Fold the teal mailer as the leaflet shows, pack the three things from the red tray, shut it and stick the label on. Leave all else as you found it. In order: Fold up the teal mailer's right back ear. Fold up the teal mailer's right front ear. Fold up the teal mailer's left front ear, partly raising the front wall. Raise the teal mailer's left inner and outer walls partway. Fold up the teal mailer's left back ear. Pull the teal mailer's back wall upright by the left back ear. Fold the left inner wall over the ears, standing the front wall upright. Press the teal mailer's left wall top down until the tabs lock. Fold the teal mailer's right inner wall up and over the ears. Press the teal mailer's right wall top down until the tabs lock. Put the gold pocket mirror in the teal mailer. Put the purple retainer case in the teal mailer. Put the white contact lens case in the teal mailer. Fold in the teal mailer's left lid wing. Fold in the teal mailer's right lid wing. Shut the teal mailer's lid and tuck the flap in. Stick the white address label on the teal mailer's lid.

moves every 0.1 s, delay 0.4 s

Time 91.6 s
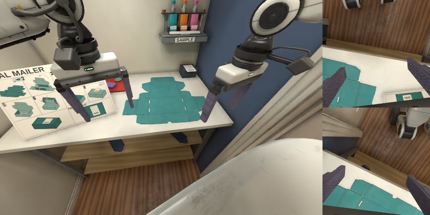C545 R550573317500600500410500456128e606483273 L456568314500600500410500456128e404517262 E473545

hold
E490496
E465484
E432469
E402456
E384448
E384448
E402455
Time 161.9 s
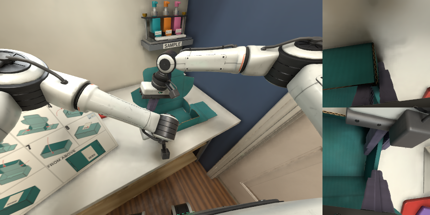C544 R483599340468595500413471461000e572526313 L487615332478580556407501462009e435527296 E491545

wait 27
R501514502e495500501 L498508502498500501513
R501498502e496491499 L498501502
R506486503 L498498502
R513478503 L499497501
R522481504
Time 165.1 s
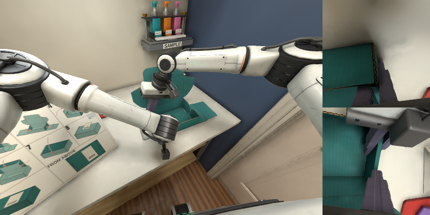C544 R483599339468595499412471461000e572525312 L487615332478580556407501462009e435526296 E491545

R525489505 L500500500
R516495504
hold
hold
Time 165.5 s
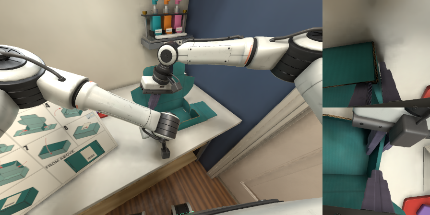C544 R489591340471596499412473462000e577521309 L487613331478580555407500462022e435525294 E491545

hold
R500502500
hold
R500502499 L500502499
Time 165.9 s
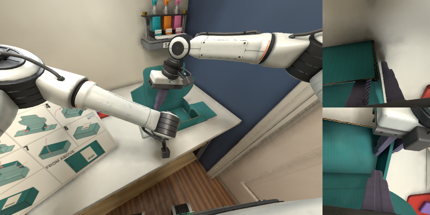C545 R493589340470596499412472462000e580521308 L486613331478581555407500462022e435525294 E491545

R500502498 L501502498
R500501499
hold
hold
R518501507500500500540 L499500503500500500485
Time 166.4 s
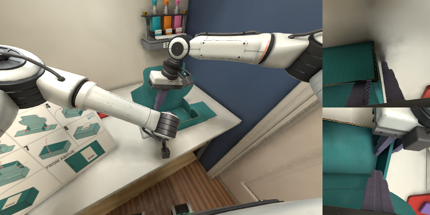C545 R493590340471596499412473462000e580521308 L487614331478581555407500462022e435525294 E491545

R537501514500500499540e524501492 L499499505
R545501516500500498540e525501491 L500499504
R544501516500500496540e520501492
R543501516499500495540e515500493
R543501516499500495533e514500493 L498501500500500500497
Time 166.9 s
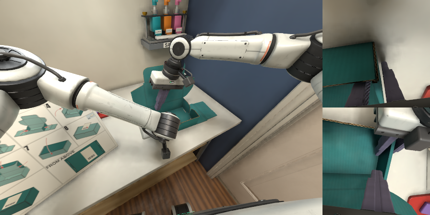C545 R499590342471596499412473462000e586521306 L487614331478581555407500462022e435525294 E491545

R543501516499500495500e513501493 L490501497
R543502516500501495500e512503494 L482501494
R542503516500501495500e510502495 L477501493
R543506516499500495500e508501495 L477501493
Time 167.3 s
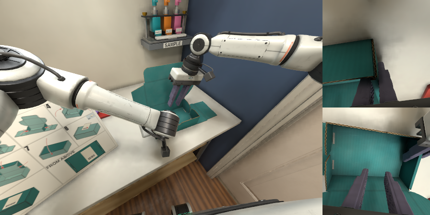C545 R518590349476597499410477462052e594522303 L486614332478581555407500462009e434525294 E491545

R542510516499500495500 L477501493
R539515515500500495500 L479501494
R530526511500500495500 L487504496
R521536508500500496500 L496507499
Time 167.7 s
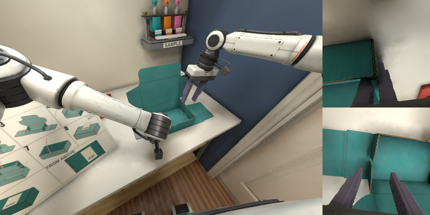C545 R537591356483598498409483463056e598523301 L479614329478581555407500463009e426523293 E491545

R510543504500500497500
R502543502e496513504
R499526501e497508503
R499508501e499502501
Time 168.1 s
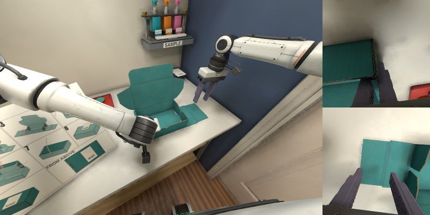C544 R553600362489599497408489463056e599528301 L472614328478581555407500463009e421522292 E491545

hold
hold
hold
hold
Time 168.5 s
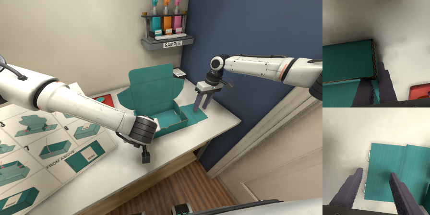C545 R554614363491600497408491462056e598532302 L472614328478581555407500462009e421522292 E491545

R500499501
R499498501
hold
R499500501500500499500
hold
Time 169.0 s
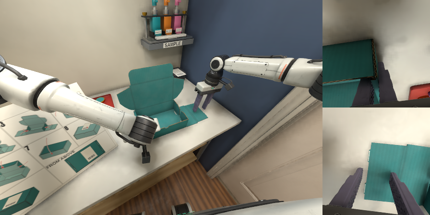C544 R554614363491600497408491463056e598531302 L472613328478581555407500462009e421522292 E491545

hold
R500507500
R499512499
R497510499
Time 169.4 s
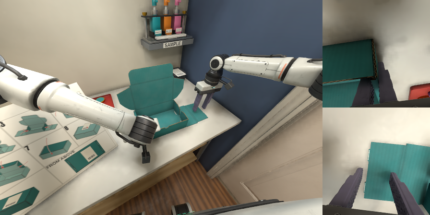C544 R554613363492600497408492463056e598531302 L472613328478581555407500462009e421522292 E491545

R495505499
R493502498
R490501496
R491496497
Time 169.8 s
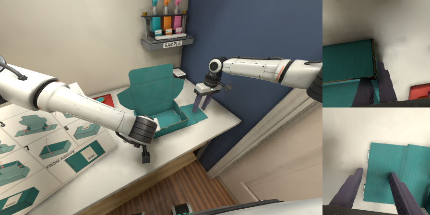C544 R553617362492600497408492463056e598532303 L472613328478581555407500462009e421522292 E491545

R494490498
R492485497
R490483496
R487481496499500502500
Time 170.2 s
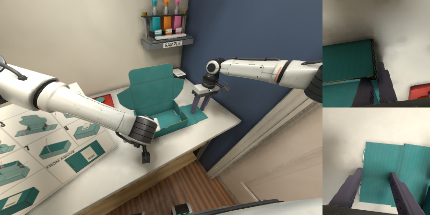C545 R551616362493600498407493463057e597532303 L472613328478581555407500462009e421522292 E491545

R485481495
R482483493
R480485492
R479490492
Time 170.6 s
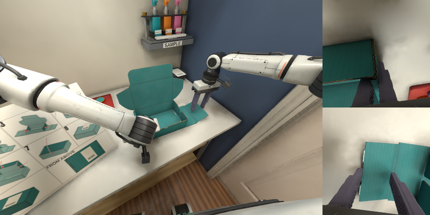C544 R549609361493600498407493463057e597529303 L471614328477581555407500462009e421522292 E491545

R484495494
R507503504e503499498
R530512513
R532527513
